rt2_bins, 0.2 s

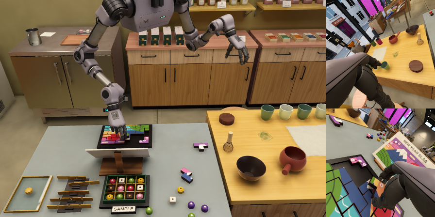R 269 -403 54, 0 0 -100, 95 -31 0, 45, tips 15 15 124, 23 76 125, 5 75 125, -12 43 56, -28 40 50. L 419 321 311, 0 0 -100, -100 0 0, 96, tips 15 12 123, 26 -105 124, 5 -106 125, -16 -106 122, -40 -102 103. Base. Camera 1216 -929 953, -62 54 -57, 66 75 -1

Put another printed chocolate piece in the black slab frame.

0 133 138 128 128 128 157 175 128 128 128 128 128 128 128 128 128 128 128 128 128 128 128 128 128 128 128 128 128 0 128 128 128 128 128 128 128 128 128 128 128 128 128 128 128 128 128 128
